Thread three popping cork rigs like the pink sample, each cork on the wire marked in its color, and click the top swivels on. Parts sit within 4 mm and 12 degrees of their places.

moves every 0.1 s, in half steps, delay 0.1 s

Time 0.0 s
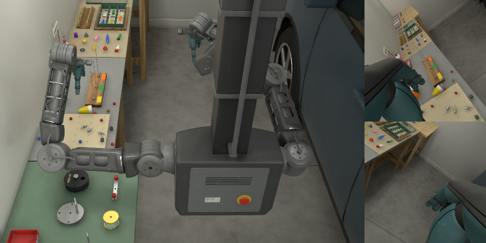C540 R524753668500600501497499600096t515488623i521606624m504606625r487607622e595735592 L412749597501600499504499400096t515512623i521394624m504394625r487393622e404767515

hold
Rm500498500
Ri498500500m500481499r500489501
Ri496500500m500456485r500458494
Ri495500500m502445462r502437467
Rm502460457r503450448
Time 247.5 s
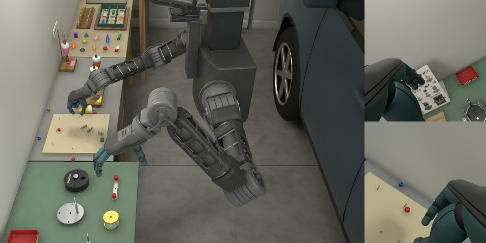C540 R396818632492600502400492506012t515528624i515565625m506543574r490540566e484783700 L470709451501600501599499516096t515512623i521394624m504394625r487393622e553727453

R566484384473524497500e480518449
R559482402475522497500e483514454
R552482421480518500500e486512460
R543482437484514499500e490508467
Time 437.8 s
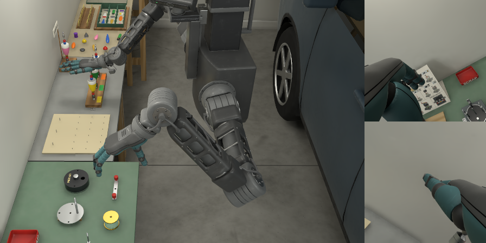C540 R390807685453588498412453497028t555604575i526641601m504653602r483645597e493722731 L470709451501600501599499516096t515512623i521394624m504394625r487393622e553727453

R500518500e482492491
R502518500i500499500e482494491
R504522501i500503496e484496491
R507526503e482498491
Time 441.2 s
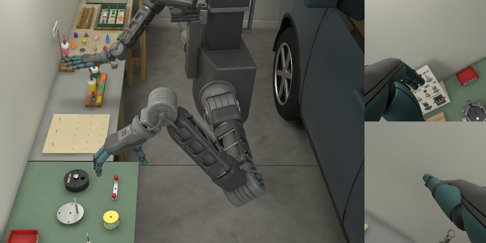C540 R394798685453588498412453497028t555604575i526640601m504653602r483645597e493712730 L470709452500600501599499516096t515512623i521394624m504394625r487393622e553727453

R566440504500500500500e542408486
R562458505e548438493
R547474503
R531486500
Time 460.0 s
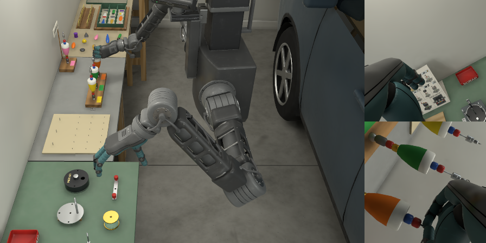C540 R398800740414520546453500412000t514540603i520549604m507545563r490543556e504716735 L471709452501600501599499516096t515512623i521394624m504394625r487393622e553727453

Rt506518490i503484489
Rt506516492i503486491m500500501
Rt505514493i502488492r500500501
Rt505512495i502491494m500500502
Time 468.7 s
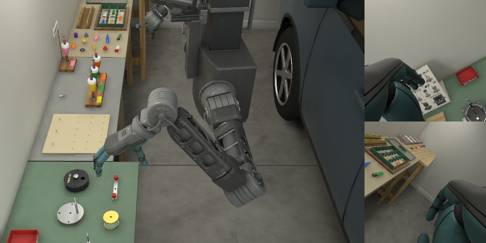C540 R474792774505597523492477597013t517527606i518566607m507543574r490541566e529681724 L470709452500600501599499516096t515512623i521394624m504394625r487393622e553727453

R539496525477530508500
R539496525477528508500
R535496522481524508500
R530496519487518505500
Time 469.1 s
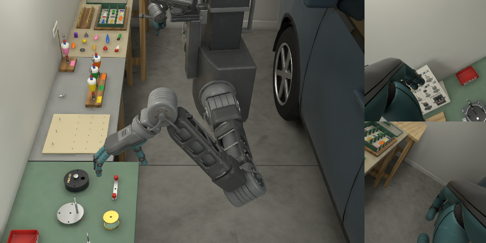C540 R482792779502600506514494599013t517527606i518566607m507543574r490541566e533679722 L470709452500600501599499516096t515512623i521394624m504394625r487393622e553727453

R518498511
hold
R500500500500500500500
hold
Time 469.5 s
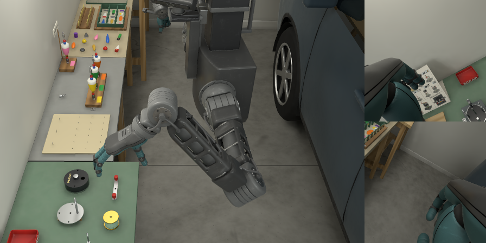C540 R486791781500600500522500598013t517527606i518566607m507543574r490541566e535679722 L470709452500600501599499516096t515512623i521394624m504394625r487393622e553727453

R500498500
R500490500e498490500 L500490500e500490500
R500476500e498474500 L500474500e500474500
R500458500e500460500 L500458500e500458500
R500448500e504452497 L500448500e498450500
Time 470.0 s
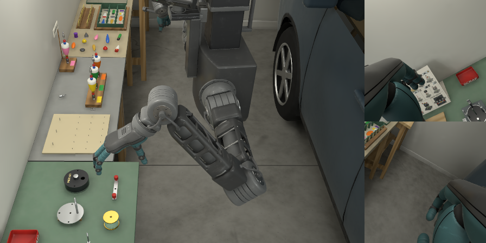C540 R486788781500600500522500598013t517527606i518566607m507543574r490541566e535676722 L470706452500600501599499516096t515512623i521394624m504394625r487393622e553725453

R500446500e503450495 L500446500e498448500
R500452500e502454498 L500450500e500452500
R500458500e500456500 L500458500e500458500
R500466500e497462505 L500468500e502466500
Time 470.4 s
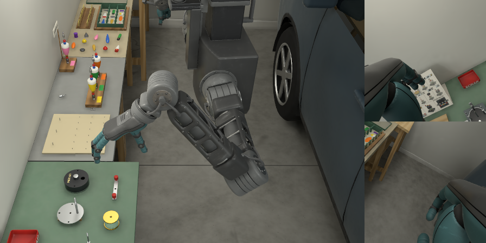C540 R486778781500600500522500598013t517527606i518566607m507543574r490541566e535666721 L470696452500600501599499516096t515512623i521394624m504394625r487393622e553714453

R500482500e495474505 L500482500e502480500
hold
hold
hold
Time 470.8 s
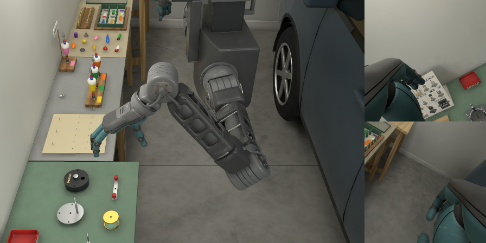C540 R486773781500600500522500598013t517527606i518566607m507543574r490541566e535661722 L470691452501600501599499516096t515512623i521394624m504394625r487393622e553710453

hold
hold
B500501505
B501503515
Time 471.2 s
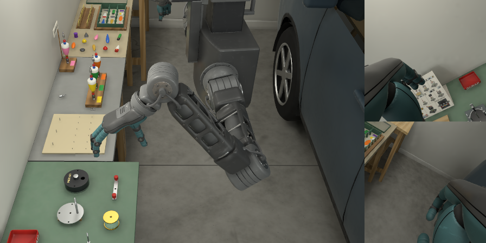C540 R486773781500600500522500598013t517527606i518566607m507543574r490541566e535661722 L471691452501600501599499516096t515512623i521394624m504394625r487393622e553710453

B501505528
B501508540
B502510552
B502512562
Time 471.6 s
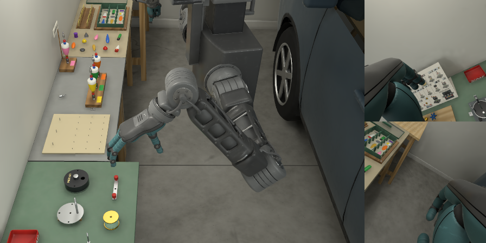C540 R470773773500600500513500599013t517527606i518566607m507543574r490541566e526661719 L484691443501600501597499524096t515512623i521394624m504394625r487393622e564710452

B503514569
B504515575
B505515579
B506515580
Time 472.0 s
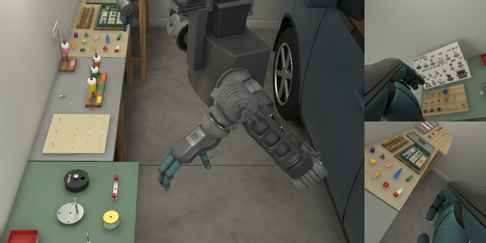C540 R435773747500600500492500600013t517527606i518566607m507543574r490541566e502661707 L516691428500600501590500544096t515512623i521394624m504394625r487393622e591710453

B507514579
B508514577
L500500500 B508512572
B507511565
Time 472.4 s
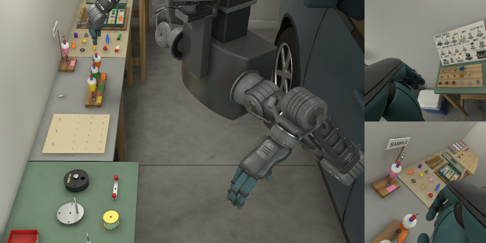C540 R402773712500600500470500595013t517527606i518566607m507543574r490541566e477661687 L554691419500600501578500563096t515512623i521394624m504394625r487393622e621710460

B506509555
B506506545
B505504533
B503503521
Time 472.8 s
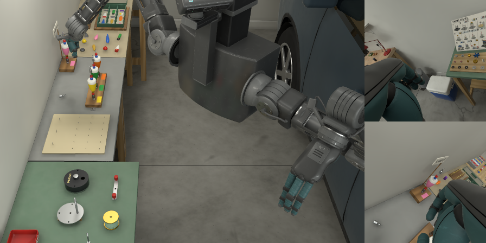C540 R384773684500600500456500590013t517527606i518566607m507543574r490541566e461661670 L579691417500600501567500574096t515512623i521394624m504394625r487393622e641710470

hold
hold
hold
hold
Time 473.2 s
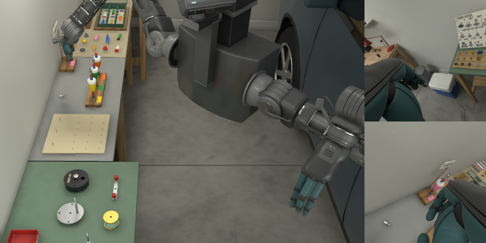C540 R382773680500600500454500589013t517527606i518566607m507543574r490541566e457661665 L582691418500600501565499576096t515512623i521394624m504394625r487393622e645710473

hold
hold
Rt500501500i500499500
R498506502t500502500i500498500r500500499
R497512505t500501500i500500501r500499500
